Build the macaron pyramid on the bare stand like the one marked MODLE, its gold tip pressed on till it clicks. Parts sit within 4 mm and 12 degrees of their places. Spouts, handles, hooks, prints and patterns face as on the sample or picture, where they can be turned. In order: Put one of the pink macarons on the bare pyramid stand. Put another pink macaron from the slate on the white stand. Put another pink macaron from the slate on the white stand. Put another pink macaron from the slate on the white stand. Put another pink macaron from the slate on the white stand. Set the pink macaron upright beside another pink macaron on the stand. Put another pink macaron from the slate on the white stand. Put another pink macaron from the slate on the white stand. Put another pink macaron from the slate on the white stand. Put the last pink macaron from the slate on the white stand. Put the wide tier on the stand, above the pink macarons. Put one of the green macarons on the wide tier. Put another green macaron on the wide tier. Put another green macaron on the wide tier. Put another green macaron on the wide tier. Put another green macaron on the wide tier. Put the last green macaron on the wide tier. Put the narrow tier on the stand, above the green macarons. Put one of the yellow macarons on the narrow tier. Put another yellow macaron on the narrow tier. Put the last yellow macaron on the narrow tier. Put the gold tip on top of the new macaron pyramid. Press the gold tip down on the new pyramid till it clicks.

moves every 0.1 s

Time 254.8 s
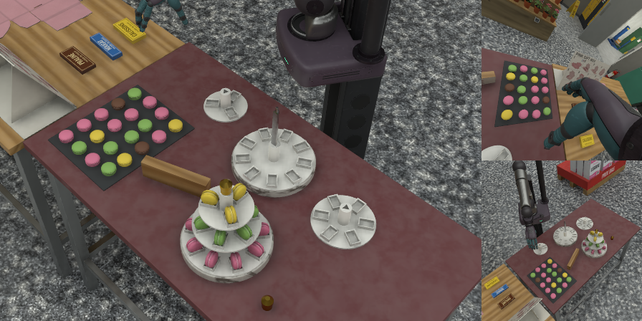C549 R444783609500600500403500476096t515488623i521606624m504606625r487607622l472604602e546691638

R501500501
Rm500498500
Ri498500500m500481499r500489501l500498501
Ri496500500m500456485r500458494l502476507
Ri495500500m502445462r502437467l506446496
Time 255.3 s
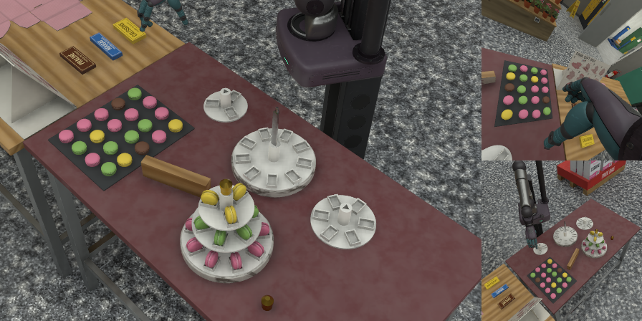C549 R444783610500600500403500476085t515488623i518605624m504571617r487576620l473588608e546691638

Rm502460457r503450448l507440468
Ri498500500m502483470l505463455
Rr501497480l501490465
Rm500499494l500500486
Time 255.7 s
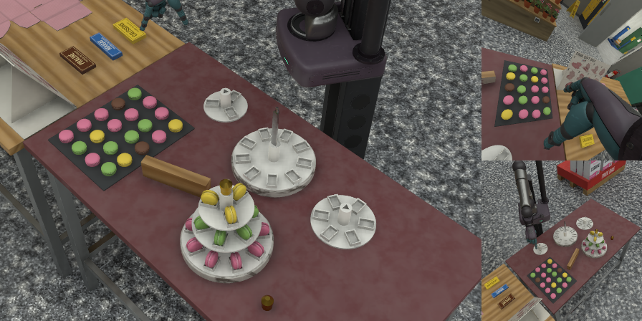C549 R444783610500600500403500476072t515488623i515605624m506543579r490539570l478538564e546691638

Rm500500495r500501495l500501494
B495502500
Rr500500498 B483507500
Rr500500499 B471512500
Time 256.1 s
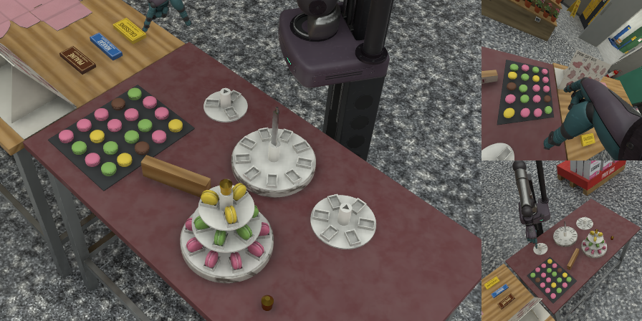C549 R448784609501600500403501476072t515488623i515606624m506543574r490540567l478539560e549691637

R505497500 B465514500
B470512500
B484506499
hold
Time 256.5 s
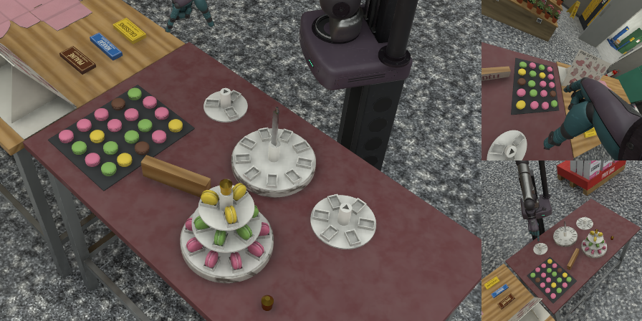C549 R462783607499600500403500476072t515488623i515606624m506543574r490540566l479539560e562691636

hold
hold
hold
hold
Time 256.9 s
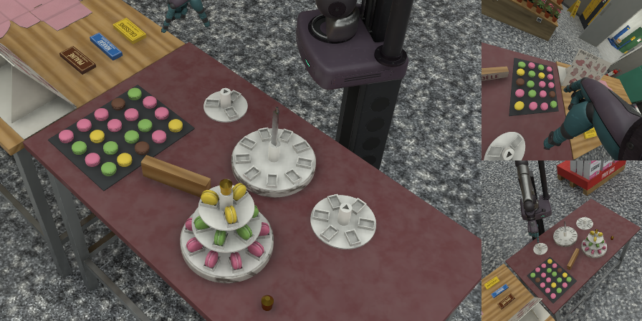C549 R459783608500600500403500476072t515488623i515606624m506543574r490540566l479539560e561691636

hold
hold
hold
R497499494500503501500t500509502i500492502
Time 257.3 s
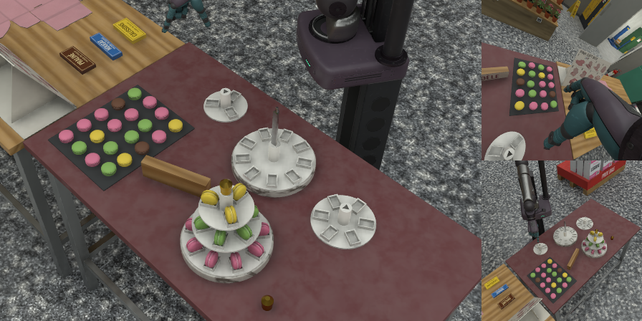C549 R459783608500600500403500476071t515488623i515605624m506543574r490540566l479539560e562691636

R493499486499506503500t500512501i500489501
R483498479498510506500t500513501i500487501
R473498475496514509500t500511500i500489500
R461498474493516513500t500511500i500488500
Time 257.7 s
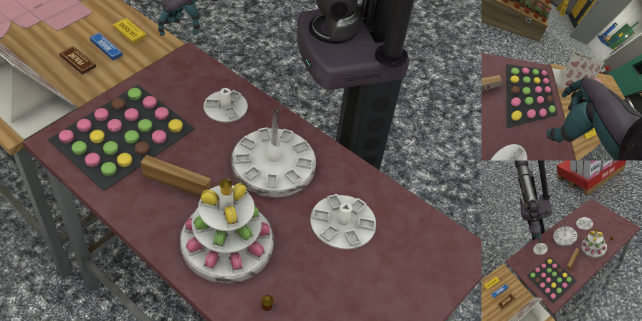C549 R453783601494600498401494488047t515504625i515589626m506543574r490540566l479539560e558691635

R451499476490517515500t500511500i500488500
R442502479485514515500t500505500i500494500
R438505484482512514500t501525496i502476496m500500498r500500498l500500498
R443508490482508511500t500503500i500499500m500501500r499500500l501500500
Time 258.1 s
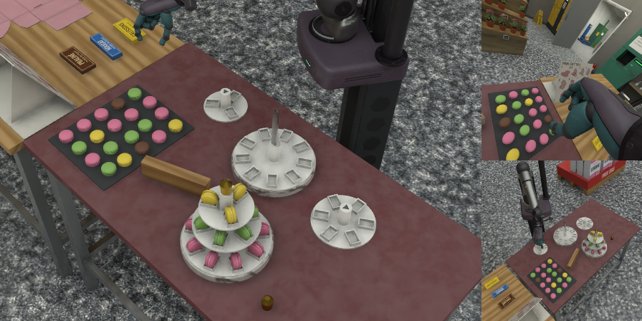C549 R435784593478596485403478506019t516523624i516569624m506543573r490540565l478539559e545693631

R450510496483504508500t500505499i500496499m500500501r500501500
R457511500485502505500t499491501i498511501r500500501l500500501
R456514503483501503500e464519464
R450520506480499501500e452525471
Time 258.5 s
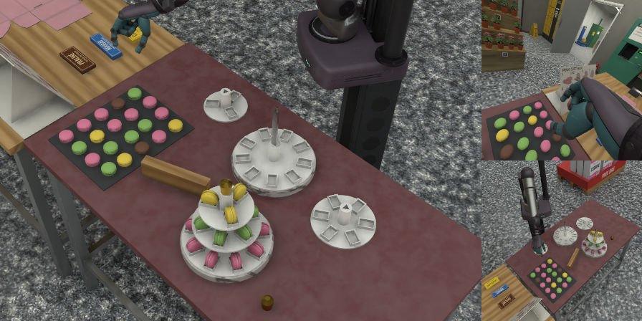C549 R420788591473591469404475512030t515516624i515578625m506543575r490540566l478539560e533697621

R446528509478498499500t500498500e440532483
R445537514476497496500e432539499
R450547518477496493500
R456555520478496491500
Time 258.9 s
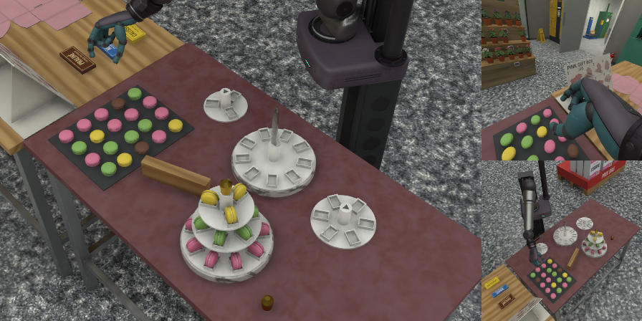C549 R403800593480582447402484513031t515515624i515579625m506543575r490540566l478539560e513708618

R464562520480496491500
R472567519483497492500
R480570518487498493500
R486572516491499494500
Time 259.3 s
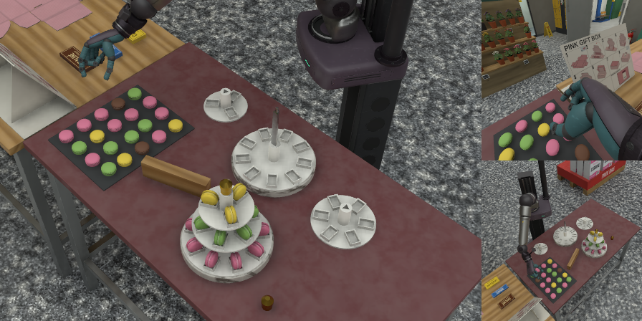C549 R394821598490573433401497511031t515515624i515579625m506543575r490540566l478539560e494726623

R492572513494500496500
R495571510
R498564506
R499554505
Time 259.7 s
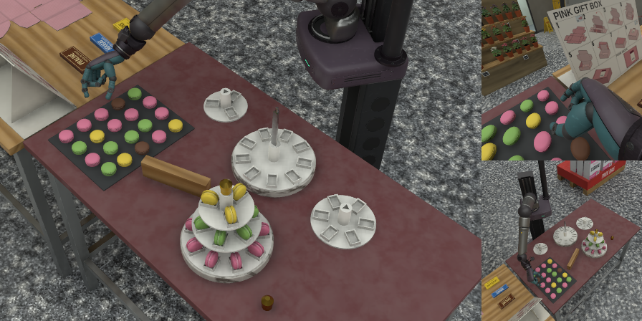C549 R392843601492571430401500511031t515515624i515579625m506543575r490540566l478539560e483742627

R501539503
R501523502500500500500
hold
hold
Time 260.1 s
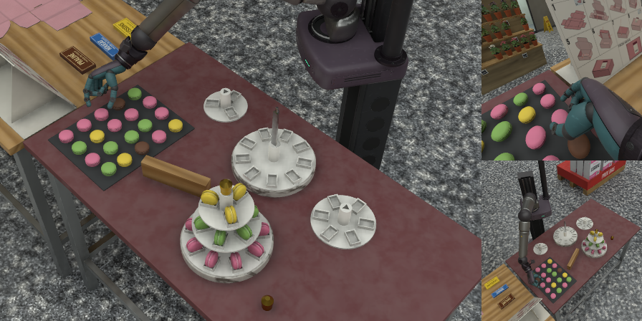C549 R392851601492571430401500511031t515515624i515579625m506543575r490540566l478539560e480750628

hold
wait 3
R501498500
hold
hold
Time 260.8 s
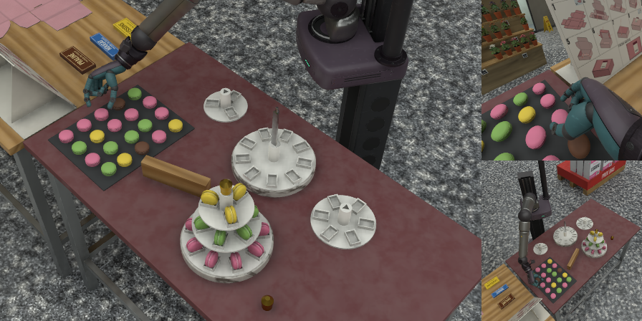C549 R392851601492571430401500511031t515515624i515579625m506543575r490540566l478539560e480750628

R502499501
hold
hold
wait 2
R501507500
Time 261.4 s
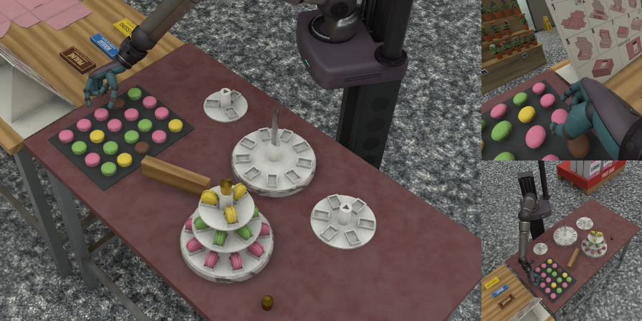C549 R392851601492571430401500511031t515515624i515579625m506543575r490540566l478539560e480750628

R502516500
R502522500
R501522500
R501515500
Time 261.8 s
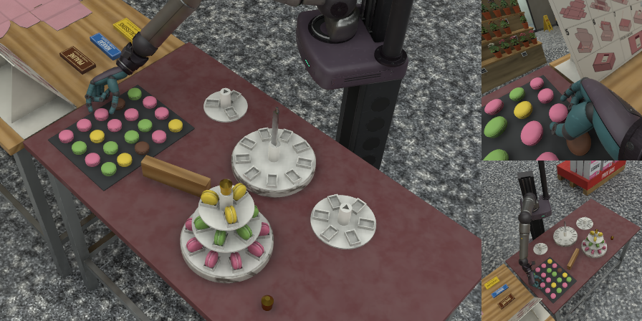C549 R392858601493571430401500511031t515515624i515579625m506543575r490540566l478539560e479754629

R501508500
hold
hold
hold
Rt500505500i500495500
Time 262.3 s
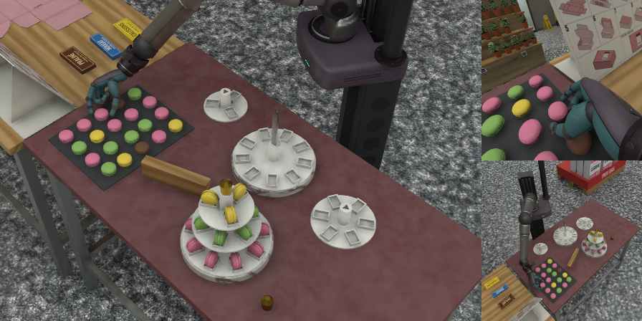C549 R392859601492571430401500511031t515515624i515579625m506543575r490540566l478539560e478756629

R500499500
Rt500505500i500495500
Rt500504500i500495500
R500498501t500504500
R501496501t500501500i500498500
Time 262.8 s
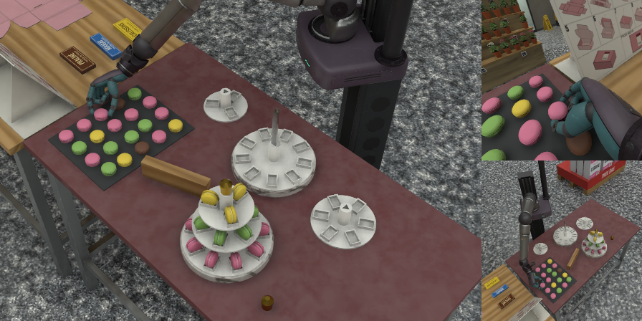C549 R392859601492571430401500511024t515520624i515574625m506543574r490540566l478539560e478756629

R501487501t500506499i501494499m500500498r500500499l501500499
R503475501t501510498i502489498m500500497r500500497l501500497
R504459500500500501500t501511498i501488498m500500497e510469494
R505446498500499502500t501512498i501487498m500500497r500500497l501500497
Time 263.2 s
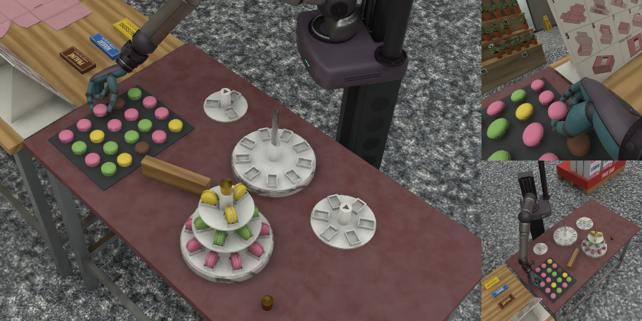C549 R392853601492571430401500511022t515521624i515573625m506543572r490540564l479539557e480751628

R510436495500497504500t501512498m500500497r500500497
R516433492501494507500m500500497r500500497l500500498
R526434487502491511500m500500497r500500497l500500498
R534439482503490515500
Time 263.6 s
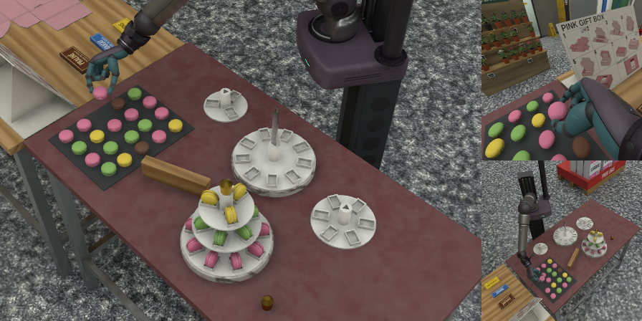C549 R396833599491571430400493506022t515521624i515572625m506543568r490540560l479539555e487735627

R543446476504489518500m500500497r500501497l500501498
R550454472505489520500
R556462469507490520500m500500497l500501498
R560469467509492520500e538464478
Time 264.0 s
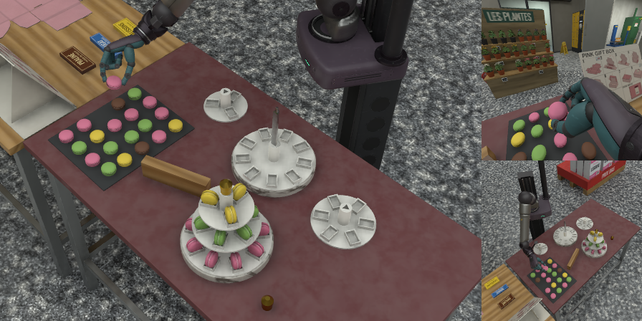C549 R411817591484572432404473494022t515521624i515572625m506543565r490540558l479540552e498720624

R563475466511494520500m500501498r500501499l500501499
R564480465512496519500
R565484464514497518500
R566488463516498516500m500501500r499501499l500501499
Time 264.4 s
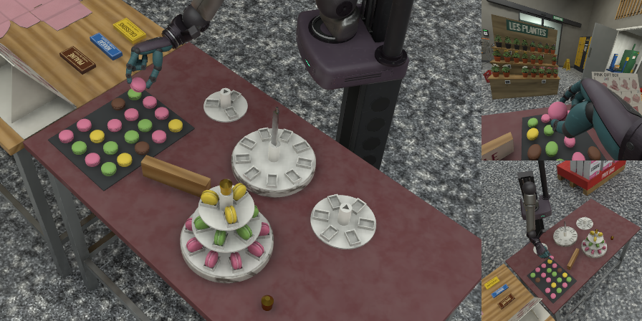C549 R428810582473574438411456485022t515521624i515572625m506544563r490541557l478541551e512710616

R566491463519499515500
R566494463520500514500
R565497464522501512500
R563499465523501510500
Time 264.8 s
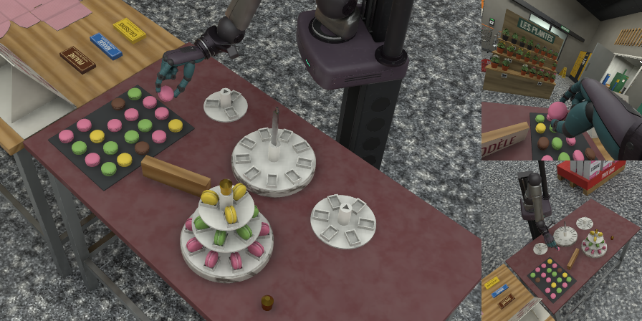C549 R451808569459580456421444473023t515521624i515572625m506545563r490542556l478542551e528703608

R560502467524501508500
R557504468525501507500
R554506469525501505500
R551507470525501504500e547498481
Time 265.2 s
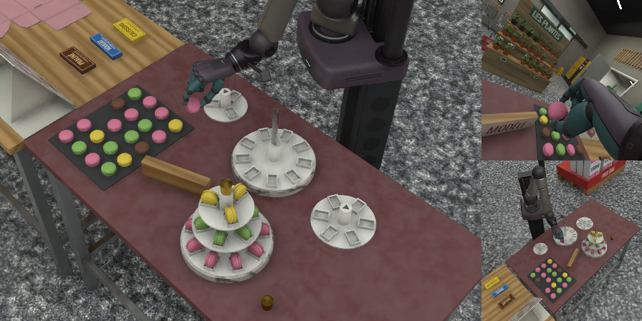C549 R469809559450584478426446460023t515521624i515572625m506545563r490542556l478542551e544700602

R549508472525501503500
R547510473526500502500
R544512474526499501500
R542515476526499500500
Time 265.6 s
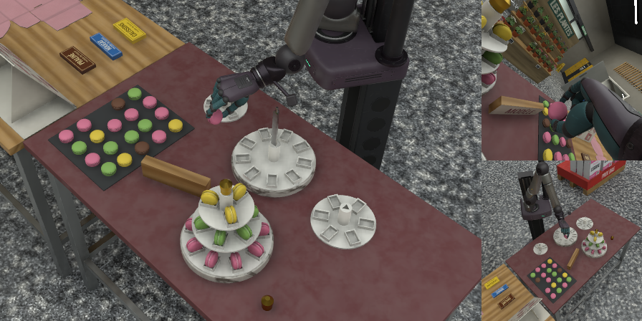C549 R484812552447585502428456446023t515521624i515572625m506545563r490542556l478542551e557700596

R539517477526499499500
R538520478526498498500
R535523479525498497500
R533527480525498497500
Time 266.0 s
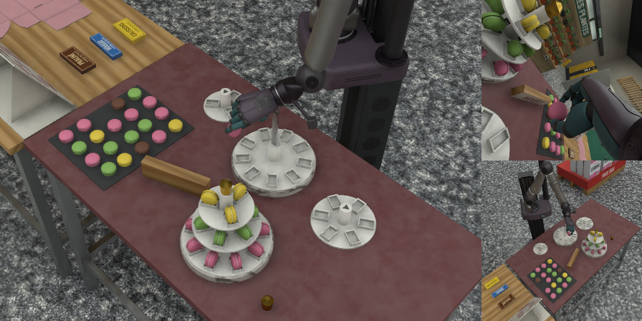C549 R496818545447581525429473435023t515521624i515572625m506545563r490542556l478542551e563704589

R530534482525497496500
R527542484524497496500
R521550488520497496500
R515555492514498497500e502541457
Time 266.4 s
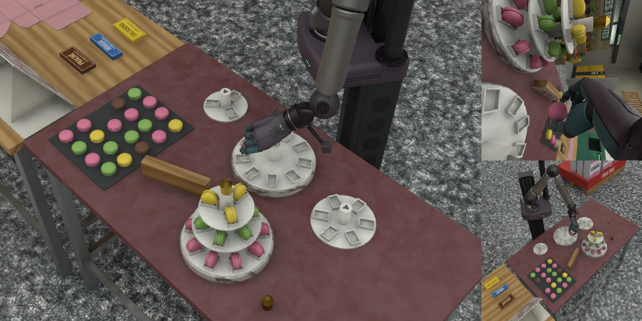C549 R505830540448574544430493428023t515521624i515572625m506545563r490542556l478542551e564713577

R509551497508499498500
R505542499
R502527501
R501514501
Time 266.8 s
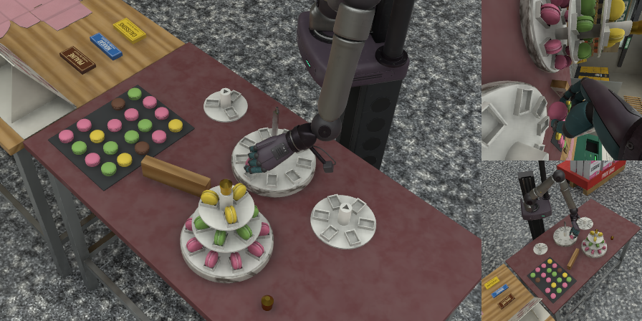C549 R507844539449571549431500428023t515521624i515572625m506545563r490542556l478542551e565724567

hold
hold
hold
hold
R500505500501500500500
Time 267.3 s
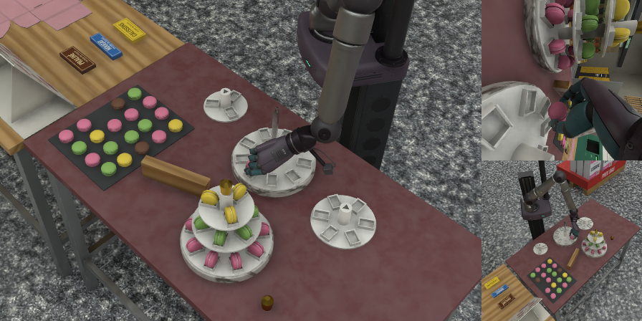C549 R507846539449571548431500428023t515521624i515572625m506545563r490542556l478542551e565725566

R500510500
R500514500501501500500
R500514500
hold
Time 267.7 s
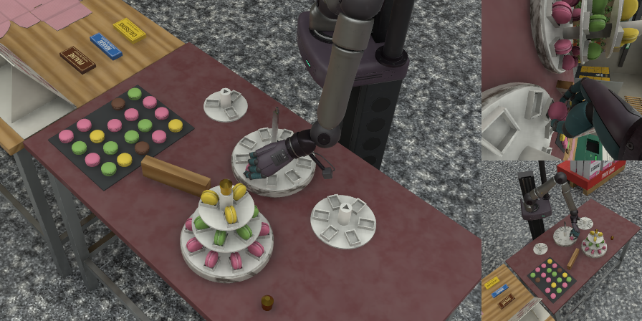C549 R507849539449570549431500428023t515521624i515572625m506545563r490542556l478542551e565728564

hold
R500501501
hold
hold
hold
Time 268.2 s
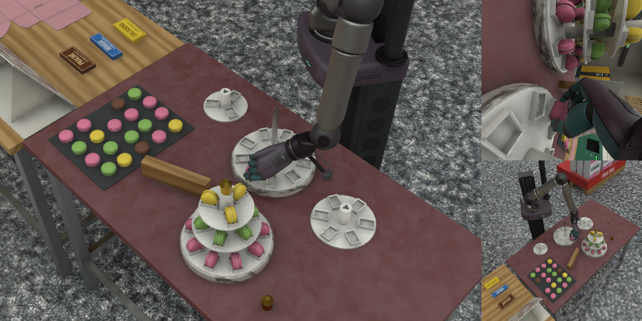C549 R507851539449570550430500428023t515521624i515572625m506545563r490542556l478542551e565729563

hold
R500500501
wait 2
R500499502t501506499i501494499
Rt501500500i501500500
R500498501t500498500i500502500
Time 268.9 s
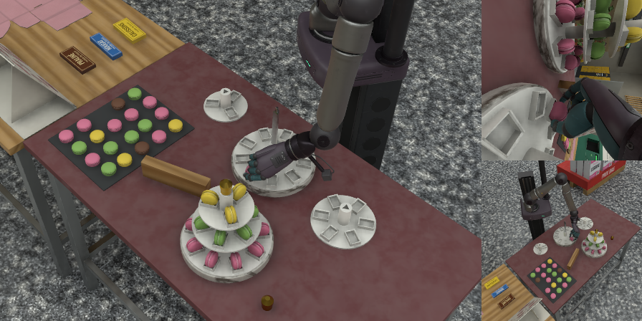C549 R507851539449570550430500428024t515520624i515573626m506545563r490542556l478542551e565729563

R500496500t500496500i500504500
R500490496t500494500i500506500m500499503r500499502l500499501
R498484492501500499500t500496500m500499507r500499506l501497503
R483477495503499497500i500502500m500498507r500500505l501498506e488484512
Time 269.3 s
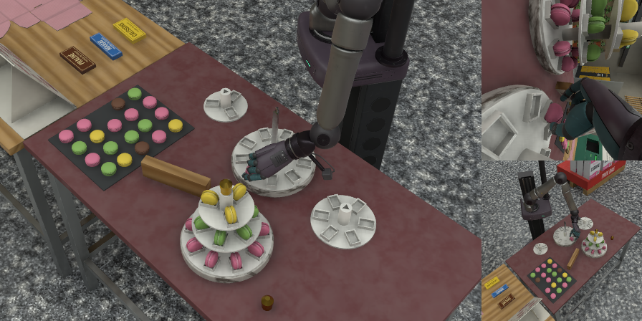C549 R507847537450570550430501428032t515515624i515579626m506544568r490541560l478540553e564727564

R466472502506499495500m500500506r500499503l501499503
R450472515508499494500m500500504r500500502l500500502
R442476526508499494500m500500503r500500502l500500502
R439482536508499494500m500500502r500500502
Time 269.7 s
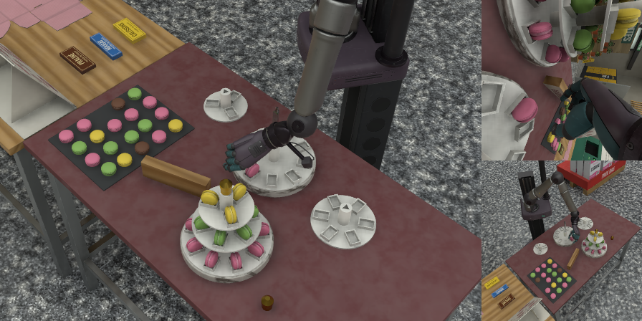C549 R492839542453569555432511428032t515515624i515579626m506543573r490541563l478540557e555721570

R439486542507499495500r500500502e468488518
R440489546506499496500r500500502l500500502
R441491548505498498500r500500502
R443493551
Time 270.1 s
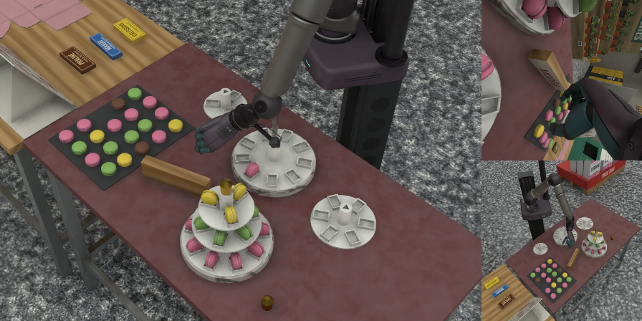C549 R472836555455567559433519428032t515514624i515579626m506544574r490541565l478540559e545717575

R445495553502499500500l501500501
R447497555501499501500
R448498556500499502500
R450500558499499503500
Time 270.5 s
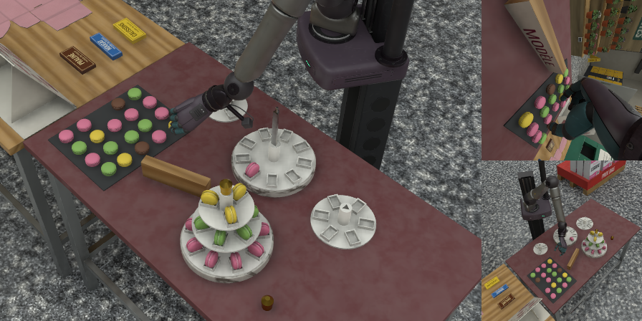C549 R454835571454565560434519428032t515514624i515579626m506544574r490541566l479539559e537717579

R452502560498499504500
R454505562497499505500
R457507563496498506500
R460510564494498507500
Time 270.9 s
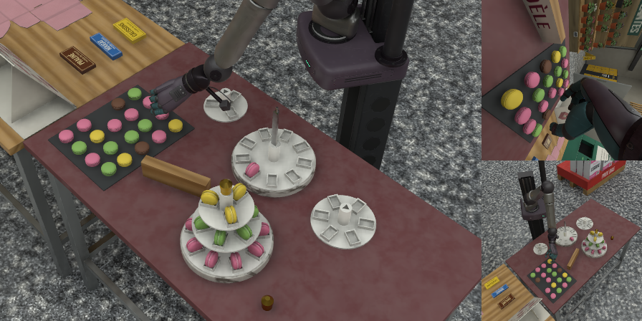C549 R438837591450565557434514427032t515514624i515579626m506544574r490541566l479539559e522718587

R464515563493498508500
R473523560492498509500
R482530553493498508500
R491533539
